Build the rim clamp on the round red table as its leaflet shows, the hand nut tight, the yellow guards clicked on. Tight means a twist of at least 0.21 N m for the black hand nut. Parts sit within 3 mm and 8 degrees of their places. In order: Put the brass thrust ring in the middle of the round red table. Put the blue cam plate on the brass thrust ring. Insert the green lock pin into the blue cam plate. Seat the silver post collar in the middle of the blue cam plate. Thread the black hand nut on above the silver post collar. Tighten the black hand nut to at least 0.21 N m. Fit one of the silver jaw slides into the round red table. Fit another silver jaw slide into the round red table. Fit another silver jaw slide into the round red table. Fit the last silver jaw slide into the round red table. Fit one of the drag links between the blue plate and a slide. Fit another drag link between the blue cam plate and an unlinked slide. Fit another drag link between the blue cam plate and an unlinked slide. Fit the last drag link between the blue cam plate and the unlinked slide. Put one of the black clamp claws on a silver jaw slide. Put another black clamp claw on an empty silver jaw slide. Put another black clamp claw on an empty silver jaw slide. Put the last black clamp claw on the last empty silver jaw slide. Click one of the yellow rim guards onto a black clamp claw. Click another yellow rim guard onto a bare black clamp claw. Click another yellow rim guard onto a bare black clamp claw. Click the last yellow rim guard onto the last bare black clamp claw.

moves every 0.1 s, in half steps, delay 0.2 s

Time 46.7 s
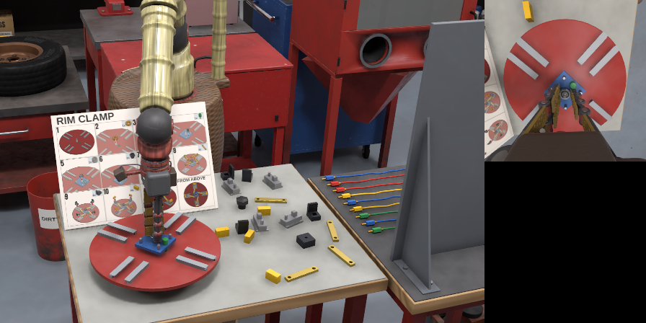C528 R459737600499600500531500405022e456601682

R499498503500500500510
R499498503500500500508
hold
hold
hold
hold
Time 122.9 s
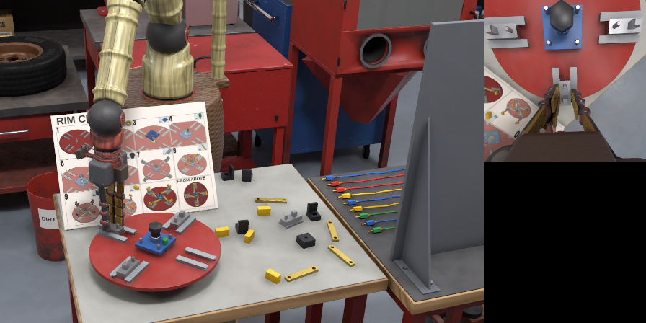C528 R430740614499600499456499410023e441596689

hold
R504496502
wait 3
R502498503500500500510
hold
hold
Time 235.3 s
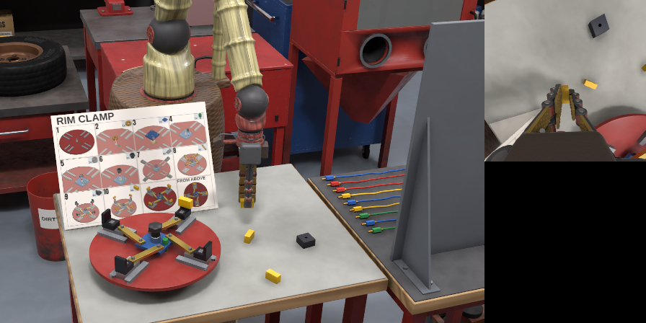C528 R512740646501600499505499400014e482588706

R420466414498516501500
R420466414498516501500
R420468414498518501500
R420468414499518503500
R422468413499516503500
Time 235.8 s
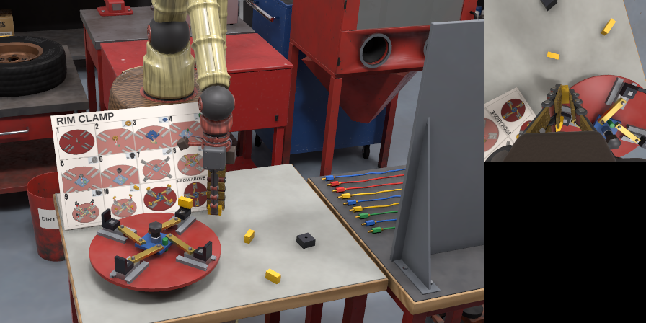C528 R491731622501600500489500401014e470590697

R422468413498516501500
R423468414498516501500
R423466414498516501500
R423470414498516501500
R423476414498516501500
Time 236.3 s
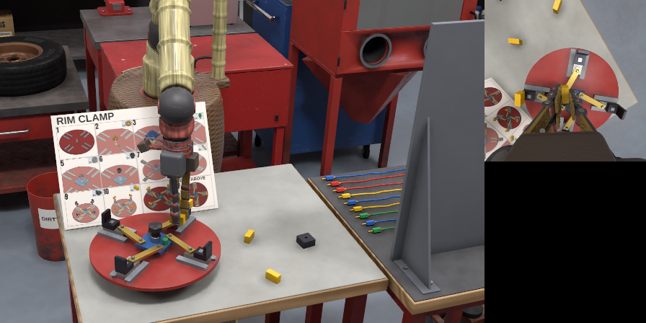C528 R469723598501600500474500404014e460596686

R423484414498514501500
R428500421498512501500
R438516433498512501500
R462528458497508502500
R483530482497504502500
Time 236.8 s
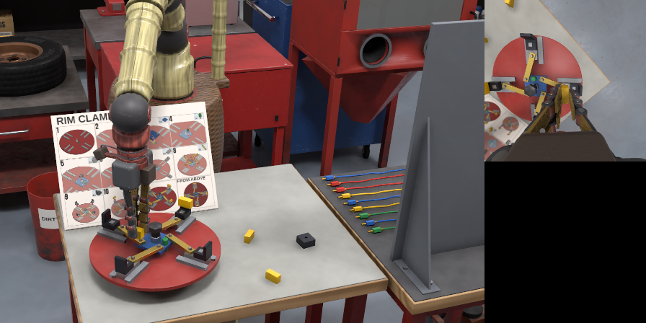C528 R448719574501600501460501408014e450610672

R499518498
hold
hold
hold
hold
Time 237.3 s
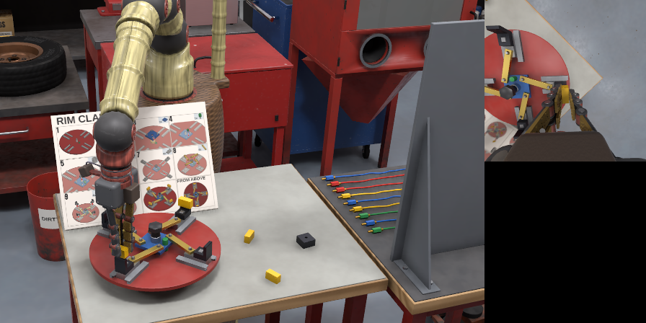C528 R442725568500600500456500410014e447618667

hold
R502496503
R505496504
hold
hold
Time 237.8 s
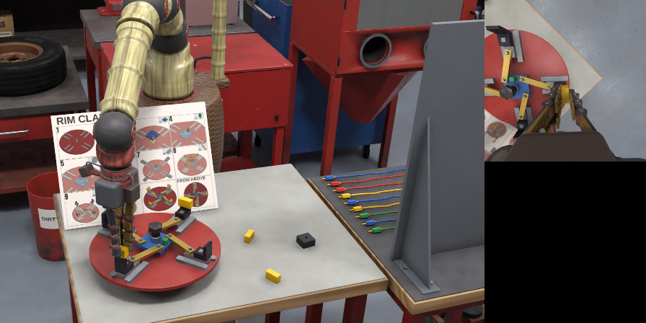C528 R442725568500600500457500410014e447618667

hold
R501504504
R501512504
R501516504
R501516504
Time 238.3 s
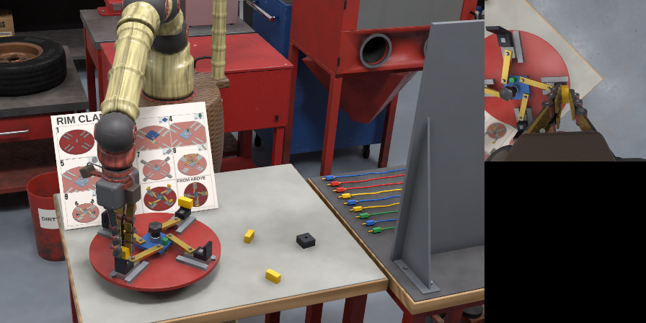C528 R443726568500600500457500410014e447619667

R501516504498502501500
R502516503
R502514503
R501516504
R501518504
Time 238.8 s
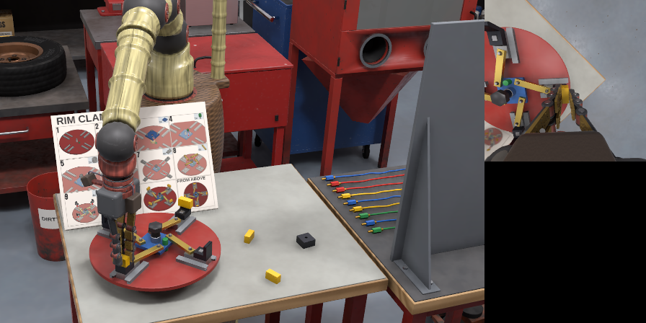C528 R443731568499600499456499410014e448621666

R501522504
hold
R501518504
R501506504
R501494504
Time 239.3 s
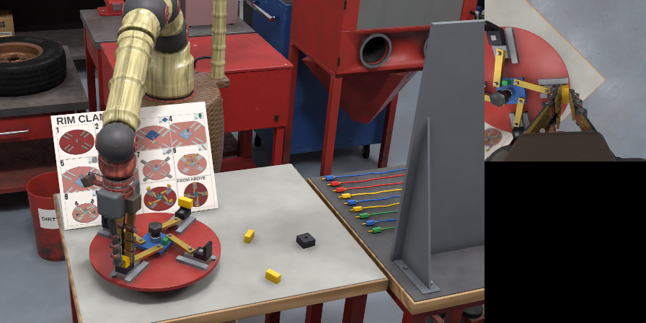C528 R443732568499600499456499410014e447623665

R501490504
hold
hold
hold
hold
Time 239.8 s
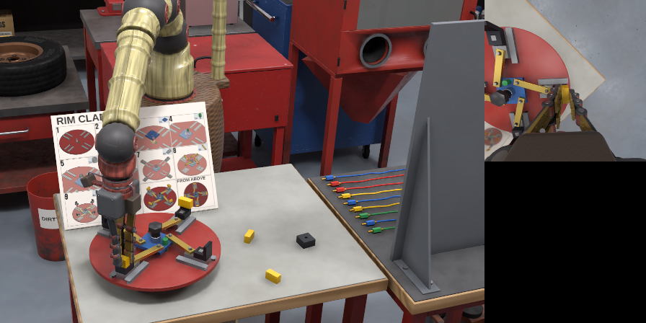C528 R443731568499600499456499410014e447621666

hold
hold
R502500503
R502502503500500500510
hold
hold
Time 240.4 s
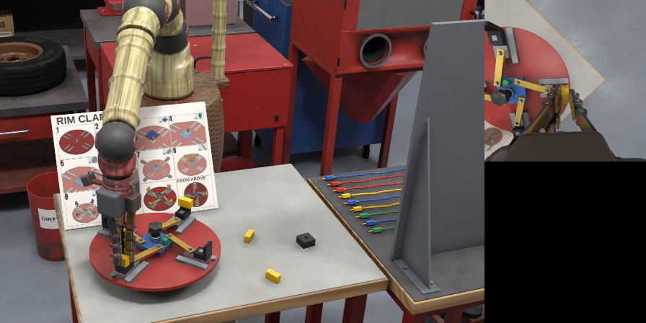C528 R443731568499600499456499410014e447621666

hold
hold
hold
hold
hold
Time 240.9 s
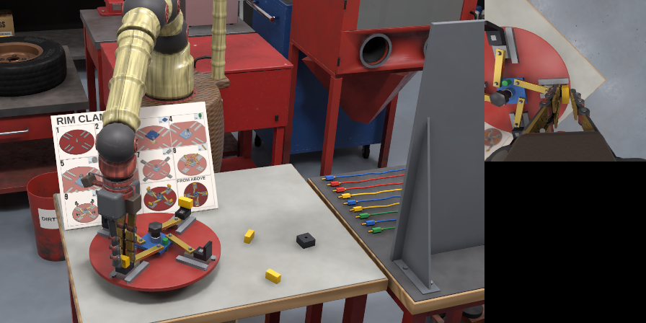C528 R443732568499600499456499410024e448621666

hold
R501496504
hold
R501494504
hold
R501496504
hold
R501494504
R502474503
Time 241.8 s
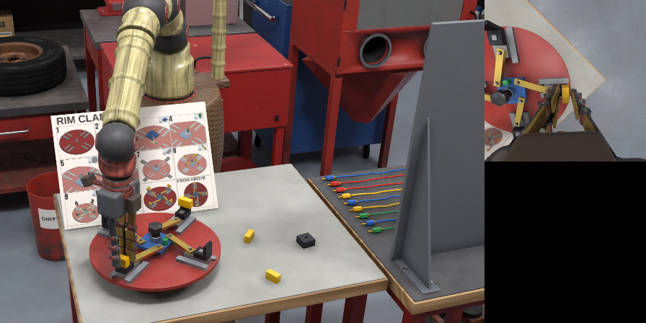C528 R443732568499600499456499410024e447621666

R505454504500500500507
R523444509
R547450517500504500500
R580464523500506500500
R605482528500506500500
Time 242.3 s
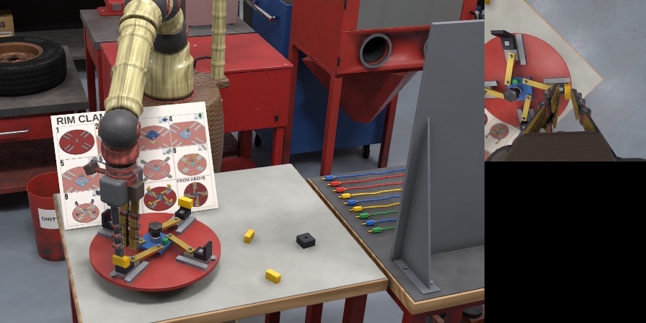C528 R446723569500600499455499410024e448617668

R615498531502508499500
R614506530502510499500
R614508530500510500500
R614508530500508500500
R613510532502508499500
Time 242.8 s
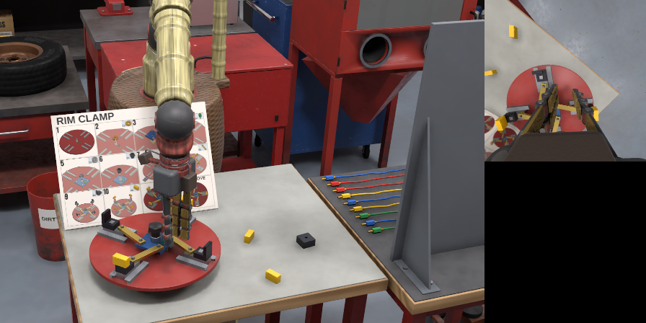C528 R475721575499600499448499414031e462611672

R613514532501510497500
R612518531499510498500
R612524531499508498500
R608534529502508499500
R600546527502508499500
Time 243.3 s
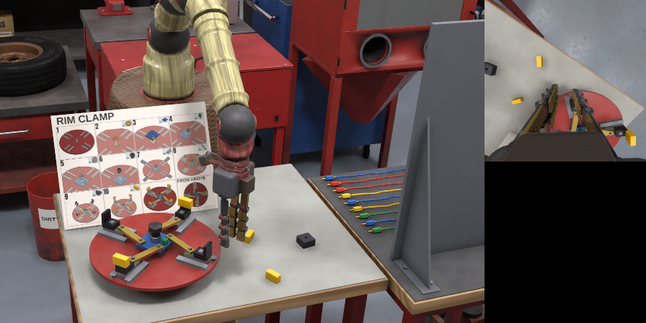C528 R506726583499600499441499419031e477611675

R582560522499508498500
R563566518499506498500
R535558513
R511542505499502498500
R498520501
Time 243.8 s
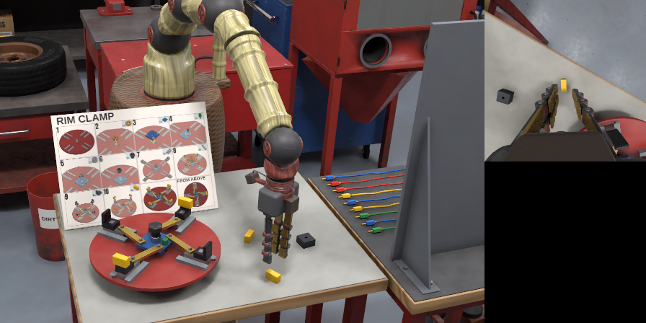C528 R530742589499600500436499423031e492622675

hold
R497496502
hold
hold
hold
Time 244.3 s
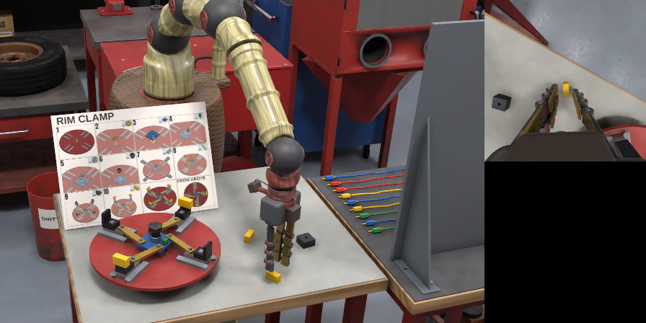C528 R531746589499600500435499424031e493625674

R496496501
R493496500
hold
hold
hold
R498516501
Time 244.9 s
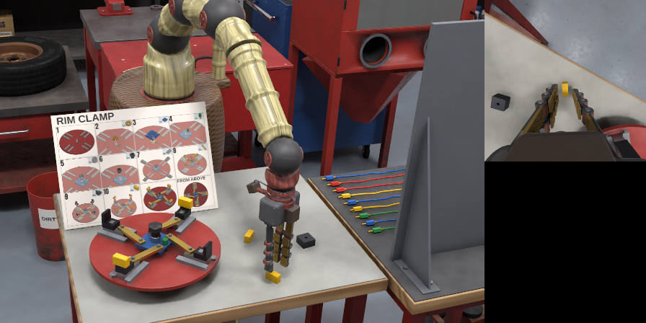C528 R530747589499600500435499424031e493625674

R497534502
R497540502
R497530499499500498500
R497516502
hold
